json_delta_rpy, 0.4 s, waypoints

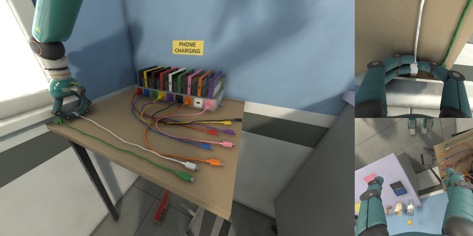R 361 -92 446, 0 0 -100, 0 100 0, 126, tips 0 -75 146, 12 74 147, -12 74 147. L 195 642 1, -2 7 -100, -92 -40 -1, 8, tips 0 15 129, 12 -7 130, -12 -13 130. Base. Head 46 31. Camera 171 65 253, 60 62 -52, 72 -70 0

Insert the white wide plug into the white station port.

{"right": {"position": {"x": -0.2, "y": -0.3, "z": 0.5}, "rotation": {"roll": 0.0, "pitch": -0.1, "yaw": 0.0}}, "left": {"position": {"x": 18.2, "y": -33.5, "z": 58.8}, "rotation": {"roll": 0.4, "pitch": 3.4, "yaw": -26.2}, "grip": 0.00, "thumb": {"thumb_x": 0.0, "thumb_y": -11.6, "thumb_z": -7.2}, "index": {"index_x": 0.0, "index_y": 9.9, "index_z": -5.4}, "middle": {"middle_x": 0.0, "middle_y": 8.8, "middle_z": -4.5}}, "head": {"pan": -0.1, "tilt": -0.1}}
